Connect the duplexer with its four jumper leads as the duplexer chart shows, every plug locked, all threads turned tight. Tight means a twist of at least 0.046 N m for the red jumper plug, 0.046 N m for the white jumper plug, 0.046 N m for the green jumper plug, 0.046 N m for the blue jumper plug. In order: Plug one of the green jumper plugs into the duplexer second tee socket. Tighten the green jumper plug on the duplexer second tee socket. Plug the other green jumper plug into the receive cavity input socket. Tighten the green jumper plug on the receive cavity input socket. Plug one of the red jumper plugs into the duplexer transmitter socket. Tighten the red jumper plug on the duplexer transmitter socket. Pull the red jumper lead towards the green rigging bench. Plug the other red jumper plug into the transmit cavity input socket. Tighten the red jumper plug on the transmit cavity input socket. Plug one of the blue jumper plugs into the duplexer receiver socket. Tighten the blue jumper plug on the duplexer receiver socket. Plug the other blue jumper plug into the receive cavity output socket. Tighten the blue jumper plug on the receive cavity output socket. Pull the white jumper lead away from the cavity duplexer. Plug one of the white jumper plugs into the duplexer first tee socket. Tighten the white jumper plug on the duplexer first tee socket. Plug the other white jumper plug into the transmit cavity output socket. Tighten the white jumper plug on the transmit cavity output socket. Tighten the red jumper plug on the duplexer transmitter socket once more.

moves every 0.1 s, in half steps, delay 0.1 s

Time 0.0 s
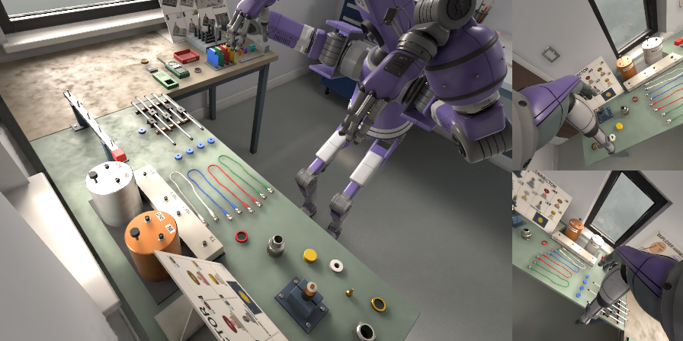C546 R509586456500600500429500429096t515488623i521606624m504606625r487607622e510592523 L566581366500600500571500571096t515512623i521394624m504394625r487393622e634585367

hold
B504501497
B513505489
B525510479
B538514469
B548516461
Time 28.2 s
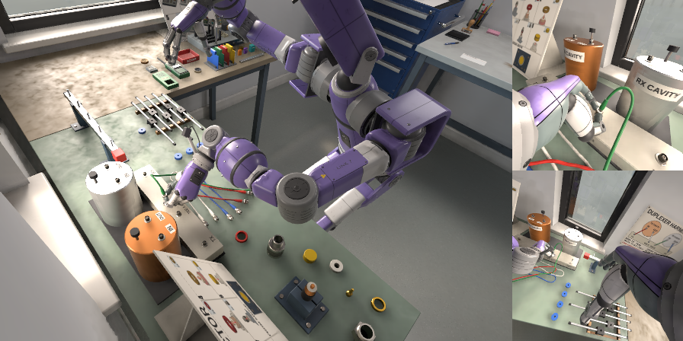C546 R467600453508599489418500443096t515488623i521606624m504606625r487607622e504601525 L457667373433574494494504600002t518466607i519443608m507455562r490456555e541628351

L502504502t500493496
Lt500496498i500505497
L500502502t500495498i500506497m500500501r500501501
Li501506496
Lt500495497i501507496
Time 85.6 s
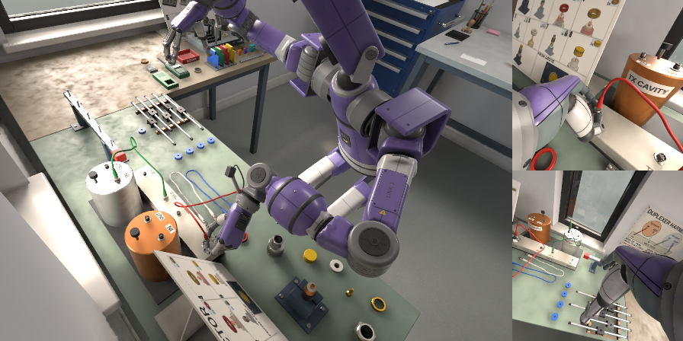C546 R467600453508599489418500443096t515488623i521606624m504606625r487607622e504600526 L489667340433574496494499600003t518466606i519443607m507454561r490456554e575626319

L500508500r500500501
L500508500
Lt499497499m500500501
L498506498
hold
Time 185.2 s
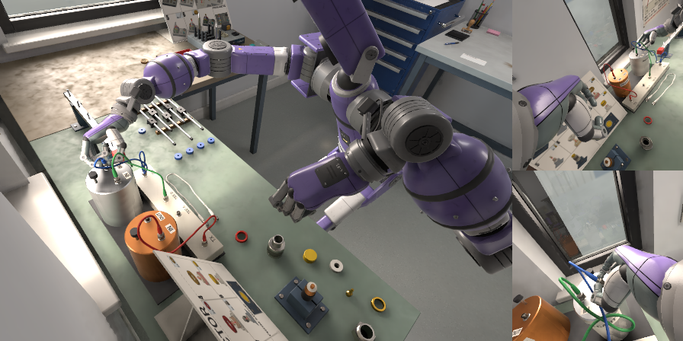C546 R425636371527558423406500467001t517535606i518557608m506545563r490543556e484609473 L532599323495599513594500533013t517473606i517433607m507456574r490460566e616597311

R500510500
R499506504
R499502508
R496500509
R496500509
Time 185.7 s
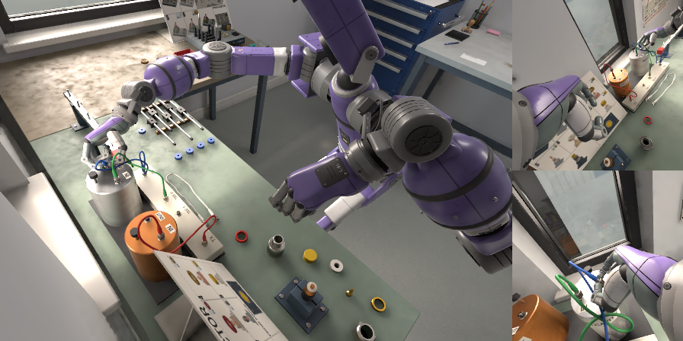C546 R425638371527558423406500467001t517535606i518557608m506545563r490543556e484610473 L532599323495599513594500533013t517473606i517433607m507456574r490460566e616597311

R496502511
R496502511
R498502510
R498502510
hold
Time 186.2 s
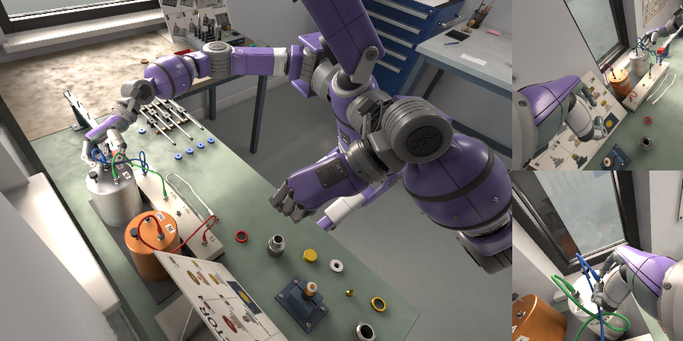C546 R425638373527558423406500467001t517535606i518558608m506545563r490543556e484611474 L532599323495599513594500533013t517473606i517433607m507456574r490460566e616597311

Ri504482489
hold
hold
hold
hold
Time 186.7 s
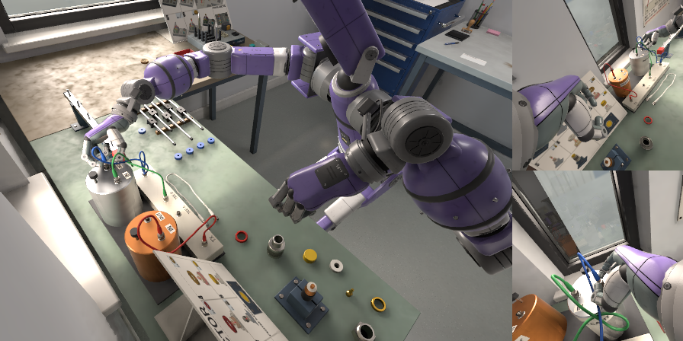C546 R425638373527558423406500467001t517536606i518558609m506545563r490543556e484611475 L532599323495599513594500533013t517473606i517433607m507456574r490460566e616597311

R499502506
R499504504t502513493i503485491
R500504502t502511495i503487493
R500506500t501509496i502489494
R500508500t501508496i501490494
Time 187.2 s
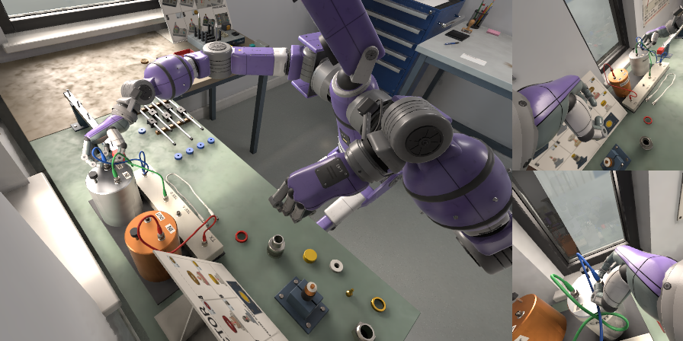C546 R424639373527558423406500467001t517535606i519558609m506545563r490543556e484611474 L532599323495599513594500533013t517473606i517433607m507456574r490460566e616597311

R500508502t501507497i502491495
R500506502
Rt502506498i502492496
Rt501506497i501492496
R502506500
Ri501493496
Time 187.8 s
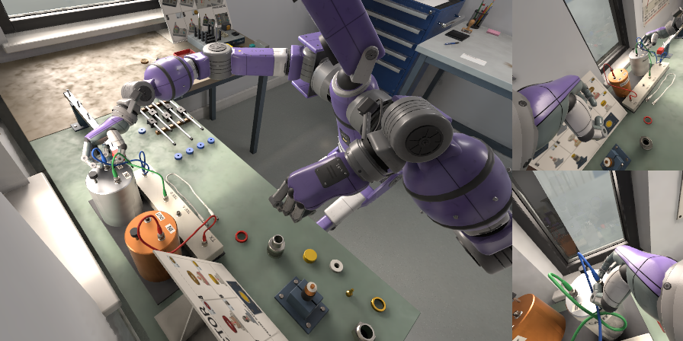C546 R424639373527558423405500467002t517534606i518558609m506545563r490543556e485612474 L532599323495599513594500533013t517473606i517433607m507456574r490460566e616597311

Rt501506498
hold
R502504500506500503500t501507497i501491496
R502504498527498509500t501512494i502487493m500499501r500500501
R503504496548500517500t502517490i504482489
R502502498555500520500
R502502500554502518500t502517491m500501499r500500499
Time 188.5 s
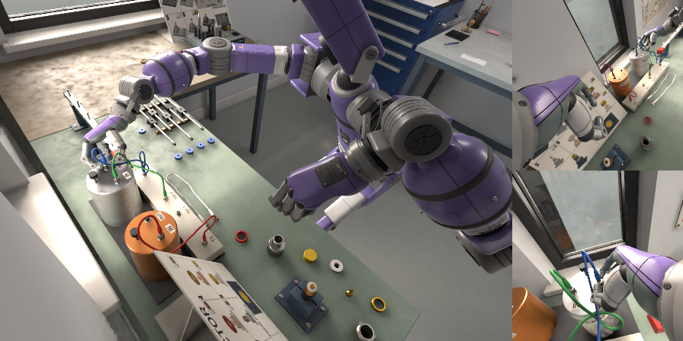C546 R424640374521577439406499467001t517535606i518558609m506544564r490543557e485601468 L532599323495599513594500533013t517473606i517433607m507456574r490460566e616597311

R500504502535510511500e509450463
R499504504516518503500i504482488
R501504506506522501500
R501506506504522501500
R501506506504522499500
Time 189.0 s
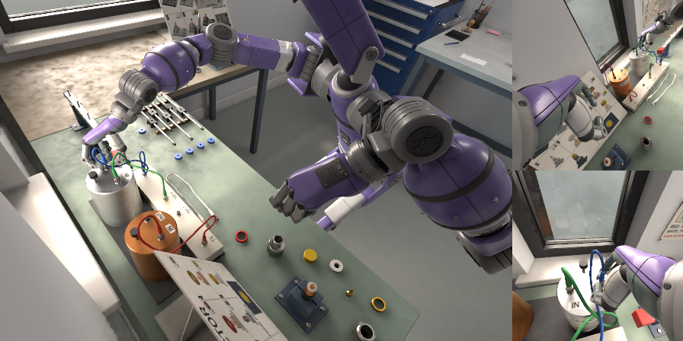C546 R424640374510589455403500477001t518535606i519557609m506545563r490543556e486593463 L532599323495599513594500533013t517473606i517433607m507456574r490460566e616597311

R501506506504524499500
R501506506504532499500
R501506506502550498500
R502506509502566498500
R503506507502574500500
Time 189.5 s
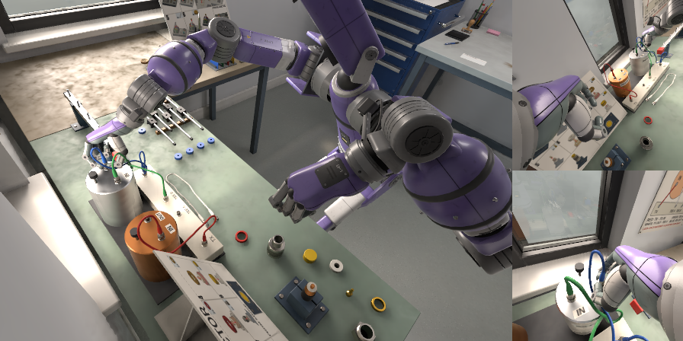C546 R423640374495590456401500513001t517536606i519558609m506545563r490543556e489586455 L532599323495599513594500533013t517473606i517433607m507456574r490460566e616597311

R505506507500574500500e519512430
R505506507500574500500
R505506507500562498500
R507506505500536498500
hold
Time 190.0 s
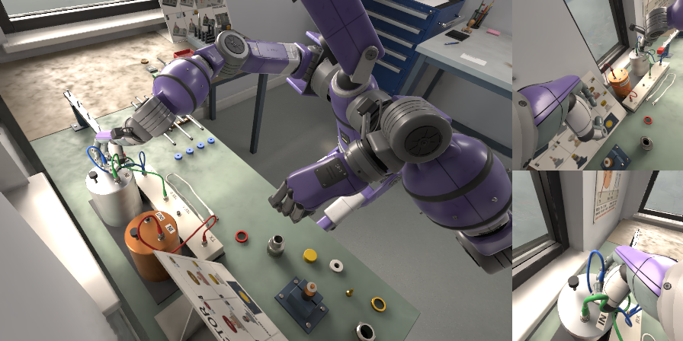C546 R422640374471590466425500566001t518535606i519557609m506545563r490543556e495590438 L532599323495599513594500533013t517473606i517433607m507456574r490460566e616597311

hold
hold
R505504505t501516491i503484489
Rt500509495i501491494m500499504r500499503
Rt499499500i499502498m500499506r500498508
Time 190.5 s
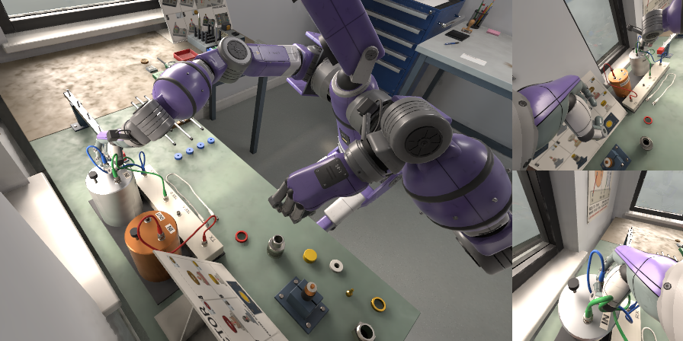C546 R422640374469590468428500569001t519535606i519557609m506545563r490543556e496591436 L532599323495599513594500533013t517473606i517433607m507456574r490460566e616597311

R506504503500496498500t499494500i499507499m500498508r500499507
R501500504500470500500t498494500i499507499m500500504r500499506
R498496502500440500500t498494500i499507500m500500502r500499504
R498496502500426500500i500502500m500500502
R500498500498424500500m500500504
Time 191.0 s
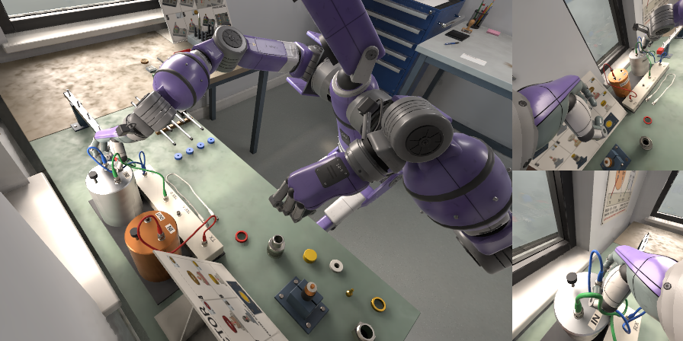C546 R423641375483590460408500538011t517528606i517566607m506544571r490540566e491588450 L532599324495599513594500533013t517473606i517433607m507456574r490460566e616597312

R498498500498424500500
R498498500498428500500
R496498499498458500500
R498500500498484500500
Rt500500501
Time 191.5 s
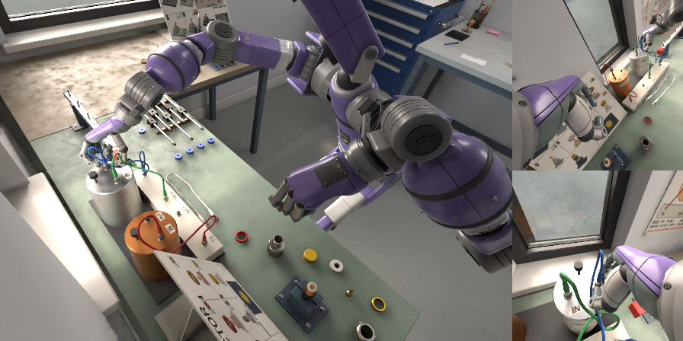C546 R424640374504590456400500491012t517528606i518565607m506544574r490540566e487592462 L532599323495599513594500533013t517473606i517433607m507456574r490460566e616597311

R500500500t501501500
Rt501502500i500498500
Rt500505500i500496501
R500502500i500495500
Ri501495500
Rt500502500i501495500
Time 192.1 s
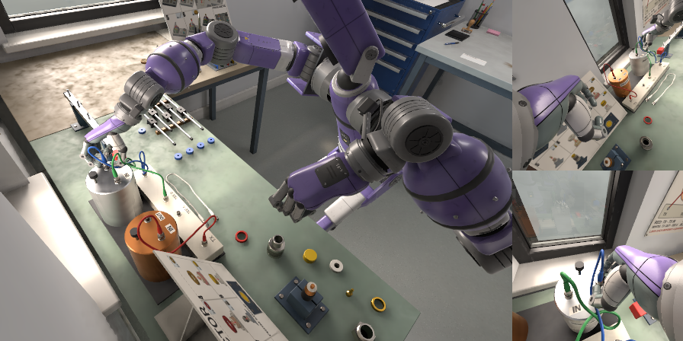C546 R424640374504590456400500491006t517532607i518562608m506544574r490540566e487592462 L532599323495599513594500533013t517473606i517433607m507456574r490460566e616597311

Ri500495500
Rt500501498i500497498
Rt501508495i502490494m500500498r500500498
Rt502515492i503485491m500500497r500500497
Rt502517491i503483490m500500497
R500500500500504500500m500500497r500500497
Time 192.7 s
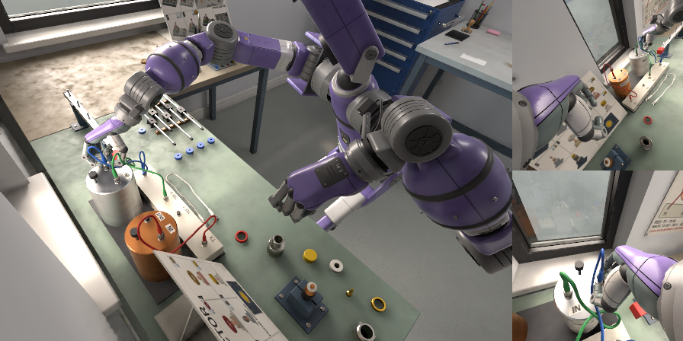C546 R423640374504590456400500491002t518534606i519558608m506544572r490540564e487592462 L532599323495599513594500533013t517473606i517433607m507456574r490460566e616597311

R502502500500524500500m500500497r500500497
R502502498502546500500t502517491i502483489m500500497
R502504498502556500500m500500497r500500497
R502504498500558500500
R504504499500556500500m500500497r500501497
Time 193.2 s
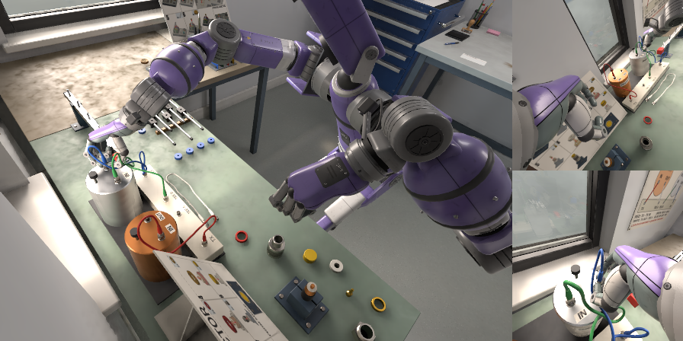C546 R423640375489590457403500525002t517534606i519558609m506544567r490540560e489588453 L532599323495599513594500533013t517473606i517433607m507456574r490460566e616597311

R504504499500558500500
R502506498500558500500t503517490m500500497r500501498
R502506498500556500500
R502506500502534498500
R502506500502512498500i503482488m500501499r500501499
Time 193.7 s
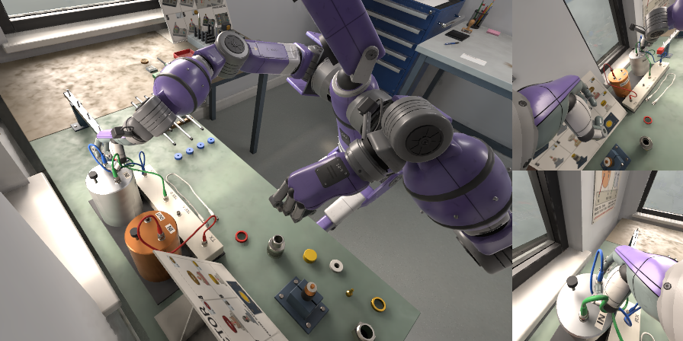C546 R423640375469590468427500569001t515535606i519558609m506544564r490541557e496591436 L532599323495599513594500533013t517473606i517433607m507456574r490460566e616597311

hold
hold
Rt505517491r500501500
R502504500t504511495i502488492m500500502r500500502
Rt503501500i500499496m500500506r500499505
Rt503494501i499507498m500497509r500496507
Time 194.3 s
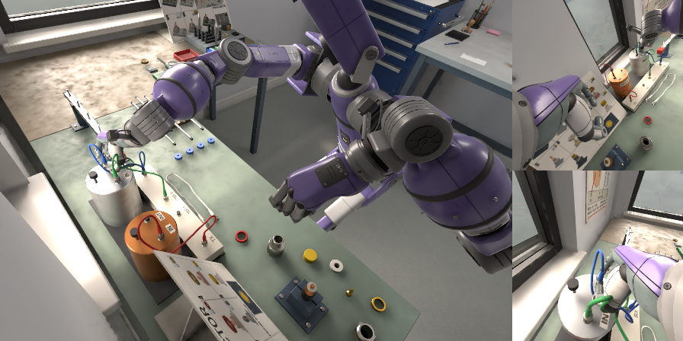C546 R423640374469590469429500570002t514535606i518558609m506545564r490543557e496592435 L532599323495599513594500533013t517473606i517433607m507456574r490460566e616597311

Rt503493502i499509499m500499509r500498507
Rt503492502i499509500m500499504r500499505
Rt502494500i500504500m500501503r500501503
Ri499500500
Ri500499500
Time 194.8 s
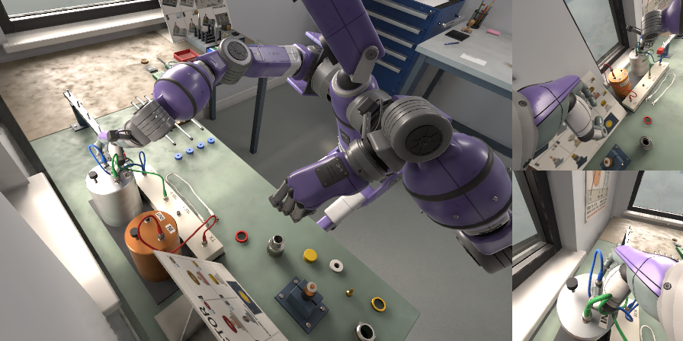C546 R423641375469590469429500570014t518527607i517568607m506543573r490540565e496592435 L532599323495599513594500533013t517473606i517433607m507456574r490460566e616597311

Rt500499500
R504494503t500499500
R508486510
R515478519t499500500
R521472528500502498500
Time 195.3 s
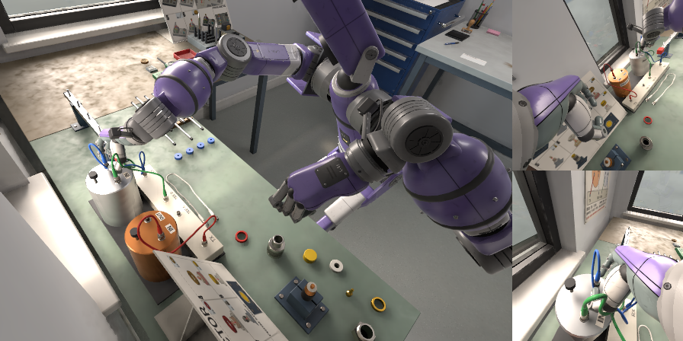C546 R424639376469590469429500570015t518525606i517567607m506544574r490540566e496590437 L532599323495599513594500533013t517473606i517433607m507456574r490460566e616597311

R530472538503500496500t499502500
R538476546505500497500
R548482558505502495500e492454564
R559488566505502493500
R563504569508502491500
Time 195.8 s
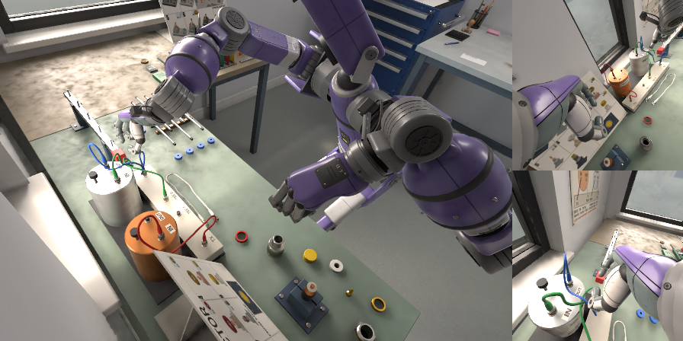C546 R437632390472592472430500571013t517527606i517567607m506544574r490540566e493577456 L532599323495599513594500533013t517473606i517433607m507456574r490460566e616597311

R565524569510502488500e486500563
R554548559510502488500e483520548
R539574544510502490500
R525592529510502490500
R511596516508502491500
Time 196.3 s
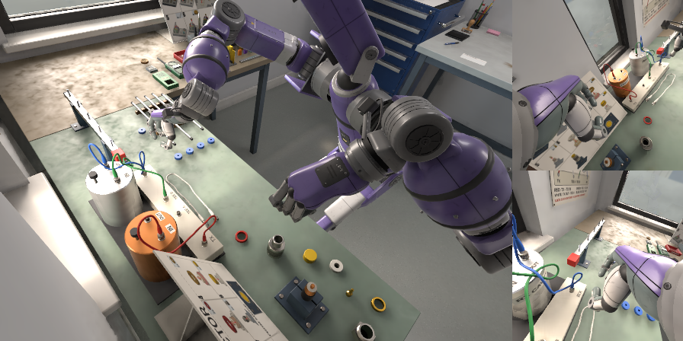C546 R450648405480596481431500572013t517527606i517567607m506544574r490540566e489581467 L532599323495599513594500533013t517473606i517433607m507456574r490460566e616597311

R504590509507502493500
R503582507505502495500
R503566505505500495500
R504546503503500496500
R502528502
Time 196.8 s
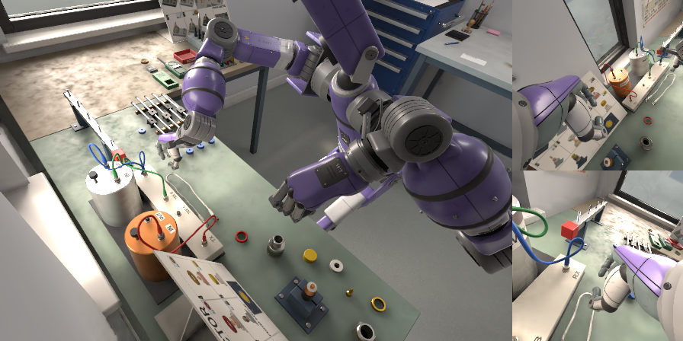C546 R452667406485598485431500573013t517527606i517567607m506544574r490540566e487591464 L532599323495599513594500533013t517473606i517433607m507456574r490460566e616597311

R500514502
R500506500
hold
hold
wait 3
R500508498
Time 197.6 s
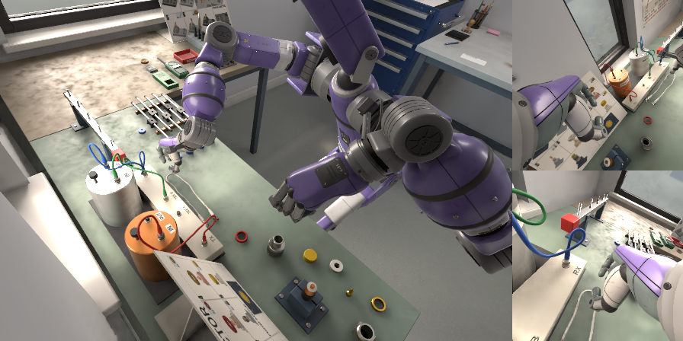C546 R452670407485598485432500573013t517527606i517567607m506544574r490540566e486593463 L532599323495599513594500533013t517473606i517433607m507456574r490460566e616597311

R498518498502502498500
R499524496
R499524496500502500500
R501524496500502500500
R501524496
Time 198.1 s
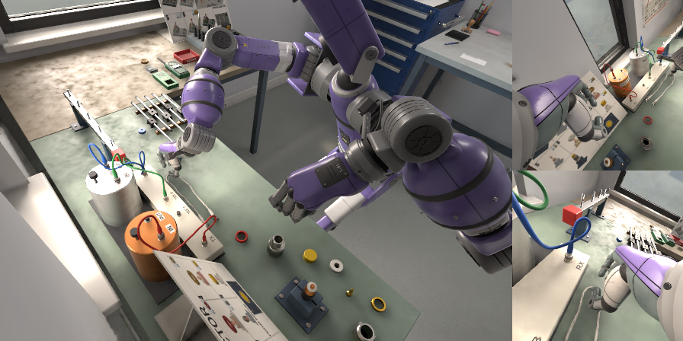C546 R452676406485598487433500574013t517527606i517567607m506544574r490540566e486597460 L532599323495599513594500533013t517473606i517433607m507456574r490460566e616597311

R498520498
R500518500
R500512500
R500506500
R500504500
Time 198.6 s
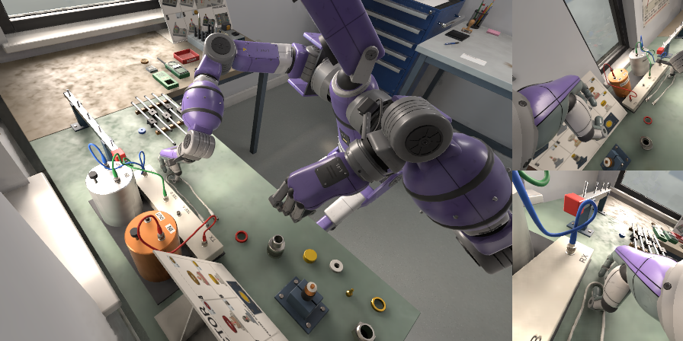C546 R452680405485598487433500574013t517527606i517567607m506544574r490540566e486599459 L532599323495599513594500533013t517473606i517433607m507456574r490460566e616597311

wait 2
Rt500502499i500497499m500500499r500500499
Rt501505499i501494498m500500497r500500497
Rt501507498i501493497
Rt501507499i501494498m500500497r500500497
Rt500505499i500496499m500500497r500500497
Rt500504499i500497500m500500497
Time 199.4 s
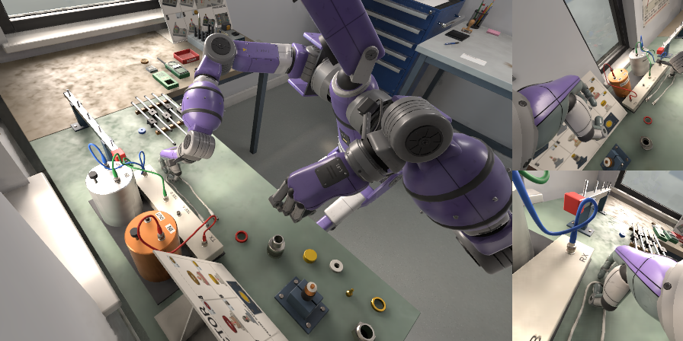C546 R452680406485598487433500574002t518534604i519560605m507544571r490541562e486599459 L532599323495599513594500533013t517473606i517433607m507456574r490460566e616597311

Rt500503499i500497500m500500497r500500497
Rt500503500i500496500m500500497r500500497
Rt500503500i500496500m500500497
Rt500504500i500496500m500500497r500501497
Rt500504499i500496499m500500497
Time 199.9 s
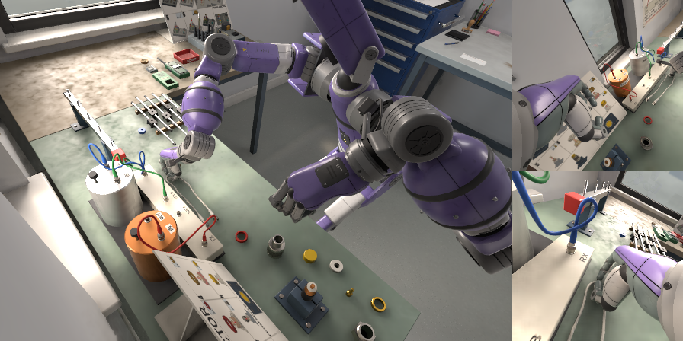C546 R452680405485598487433500574000t518539604i519555605m507544566r490541558e486599459 L532599323495599513594500533013t517473606i517433607m507456574r490460566e616597311

Rt500503500i500498500m500501498
Rt500501501i500499501r500501499
Rr500501500
Rt500502500i500498500
Rt500503499i501496499
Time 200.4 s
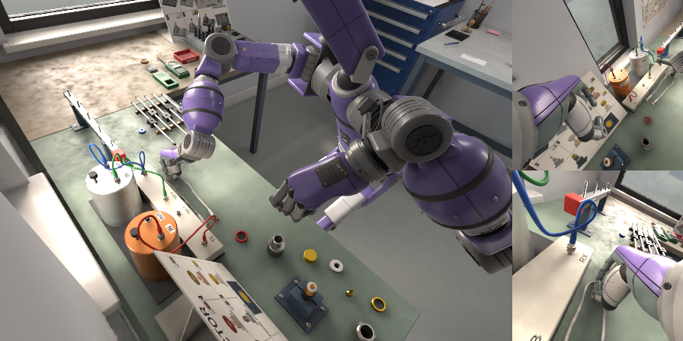C546 R452679406485598487433500574000t518540605i519554607m507544563r490542556e486599459 L532599323495599513594500533013t517473606i517433607m507456574r490460566e616597311

Rt500504498
Rt500505498i501495498
Rt500506497i501494497m500501499
R500502500r500501499
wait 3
R500496498
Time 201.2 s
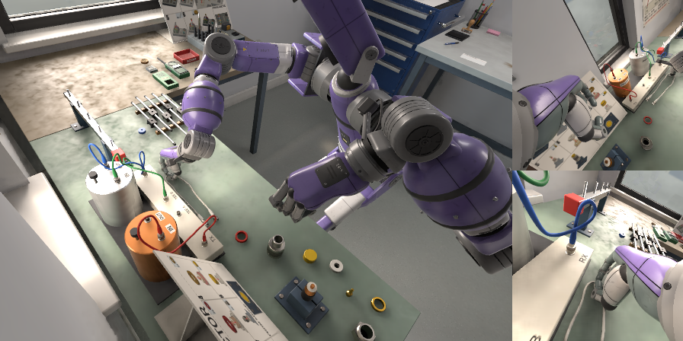C546 R452679406485598487433500574000t518540605i520554607m507545562r490543556e486599459 L532599323495599513594500533013t517473606i517433607m507456574r490460566e616597311

R502490498
R502484498i500495498
R502482498t500503499i500497499
R502484498i500498499m500499501r500499501
R502488498m500499502
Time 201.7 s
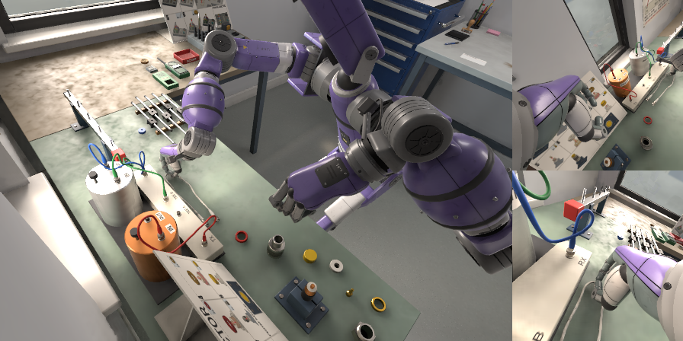C546 R452676405485598487433500574000t518540606i519554607m507545562r490543556e486597459 L532599323495599513594500533013t517473606i517433607m507456574r490460566e616597311

Rr500499502
R500498500i501497499
Rm500500501
hold
hold
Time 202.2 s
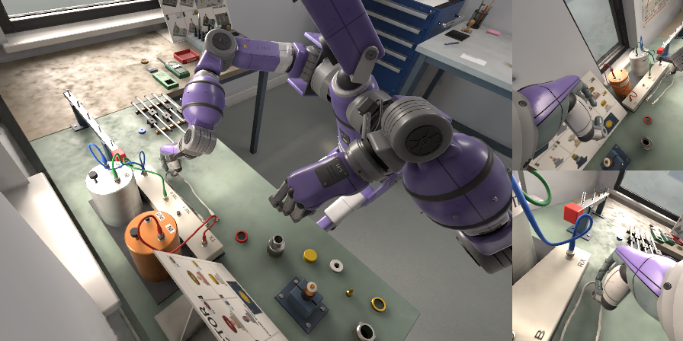C546 R452675405485598487433500574000t518540606i519554608m507544565r490542558e486597460 L532599323495599513594500533013t517473606i517433607m507456574r490460566e616597311

hold
hold
R507486495502500498500
R514470490503500496500
R519458485503500496500
R522450482505500495500
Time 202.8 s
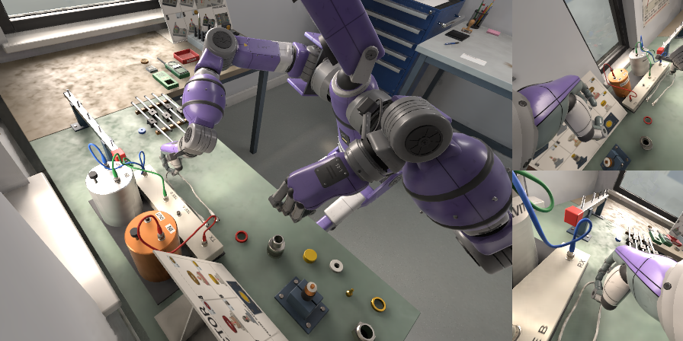C546 R454672404486598488433500574000t518540606i520554608m507544565r490542558e487595459 L532599323495599513594500533013t517473606i517433607m507456574r490460566e616597311

R524444480505500495500
R528438479505500493500
R535434476508498491500
R540432473510498492500
R548432470510496492500
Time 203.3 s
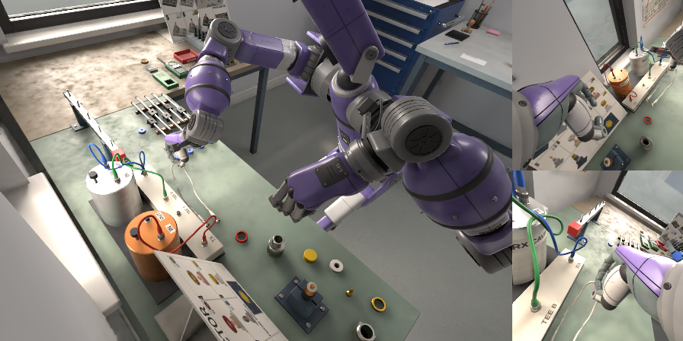C546 R463654398493600493432500574000t518540606i520554608m507544565r490542558e490585453 L532599323495599513594500533013t517473606i517433607m507456574r490460566e616597311

R559430468508494491500
R565434465510492490500t500504498i500497498
R570436464510490490500i500496498m500500499
R576440465510490490500t500505497i500495497r500501499e534466460
R581444468510490490500t500506497m500501498e538464458
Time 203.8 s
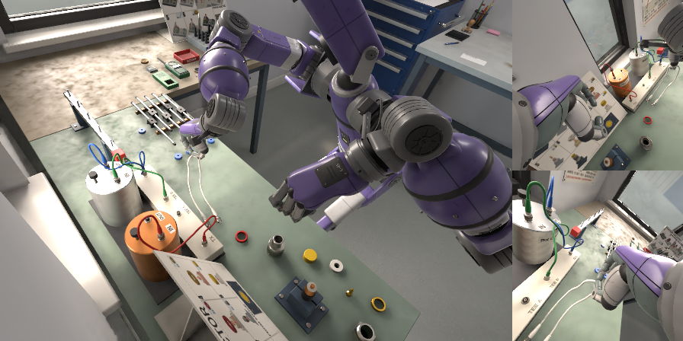C546 R478637390501600501428500569000t518540606i519554608m507544565r490542558e496578445 L532599323495599513594500533013t517473606i517433607m507456574r490460566e616597311

R588452476512488492500t500504498i501497498e547452464
R592460487512486492500i501496498e544456472
R596468496510486492500e535470478
R597476502508488491500e530476481
R600484510510488492500t500505497i501495497e532476483
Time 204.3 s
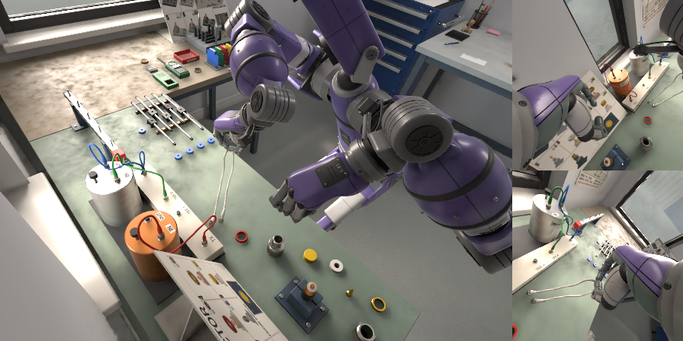C546 R503624384508599511420499560000t518540606i519554608m507545563r490543557e507567436 L532599323495599513594500533013t517473606i517433607m507456574r490460566e616597311

R602490519509486494500t500506497i501494497r500500499e531476485
R601496525507486495500t500507496i501493496e529480487
R590506531507486495500t500508496
R557526543507482493500
R517542550507480495500e471518515
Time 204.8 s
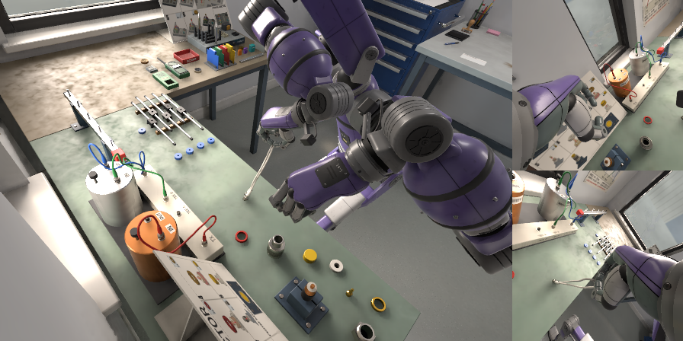C546 R532623391510597521412499547000t518540606i519553608m507545563r490543556e514561433 L532599323495599513594500533013t517473606i517433607m507456574r490460566e616597311

R467548545505484497500t501508495i502492495e460518531
R427548531500490498500e455514545
R410548524498492500500
R409550520498494502500
R412556516498494502500
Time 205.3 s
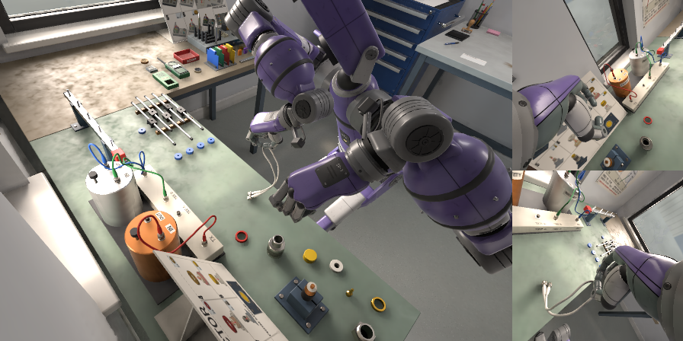C546 R520635400509597524407500537000t519540607i521553608m507545563r490543556e505566441 L532599323495599513594500533013t517473606i517433607m507456574r490460566e616596311

R416558513496494501500
R419566507493494503500
R424572504493494503500e473538524
R431580499493494505500
R436584496491496504500
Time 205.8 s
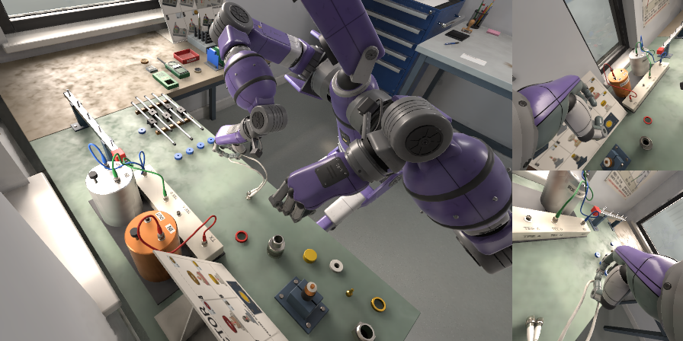C546 R496654404507598520405500531000t519540607i521553608m507545563r490543556e493579451 L532599323495599513594500533013t517473606i517433607m507456574r490460566e616597311

R438582495489496502500
R436580496489496504500e476560518
R435568502491498504500e480550521
R431556508491498502500
R441536509493498503500
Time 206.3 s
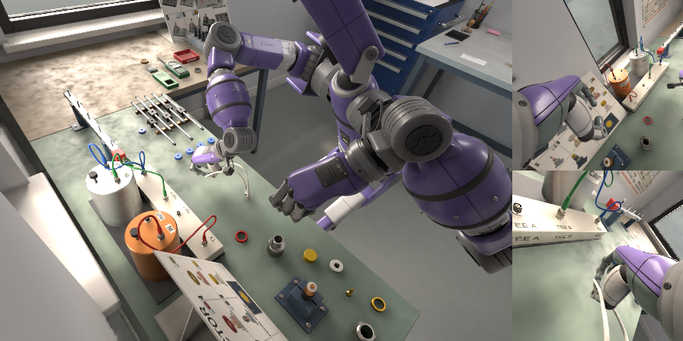C546 R480674404504599514404500528000t519540607i521553608m507545563r490543556e489591455 L532599323495599513594500533013t517473606i517433607m507456574r490460566e616596311

R458520508495500503500
R477506504t499507496i499494496
R493502503498500502500t499505497i499496497
Rt499504498i499496498
Rm500499501r500500501
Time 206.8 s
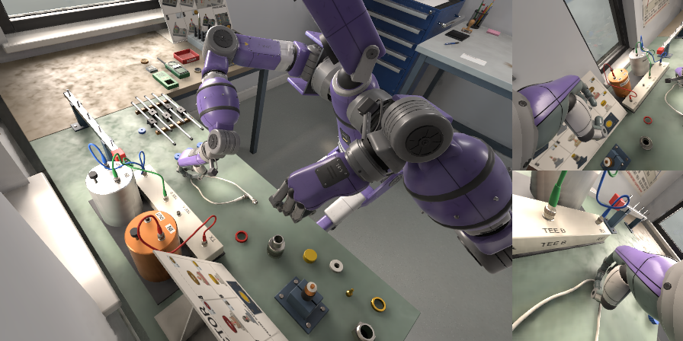C546 R471679405503599510404500527000t518540606i520554608m507545563r490543556e487594459 L532599323495599513594500533013t517473606i517433607m507456574r490460566e616596312

Rr500499501
Ri500496498m500499502r500499502
Rt500500499i500500499m500500503r500499503
Rt500493501i499507499m500500506r500499505
Rt500488500i499512500m500498506r500500506
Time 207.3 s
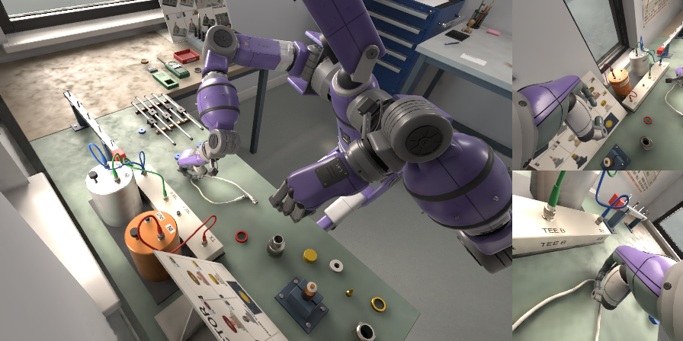C546 R471679405503599510404500527000t518540606i519554608m507544565r490542558e487594459 L532599323495599513594500533013t517473606i517433607m507456574r490460566e616596312

Rt499488500i498512500m499499507r500499506
Rt499492500i499507500m499500505r500499505
hold
Rt500499500
hold
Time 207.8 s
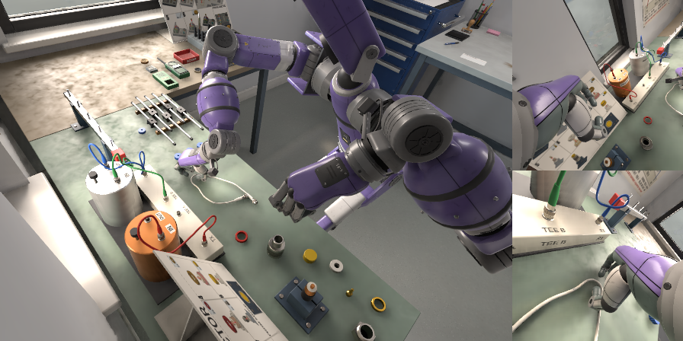C546 R471679405503599510404500527013t517527607i517567608m506543574r490541566e487594459 L532599323495599513594500533013t517473606i517433607m507456574r490460566e616596312

hold
R498496500 L499504504498500500500
R498484500 L496528524492496497500
R500470502 L492556545485492493500
R498458510498504500500 L489570559481490492500
R494450523498508500500 L488574563479488492500
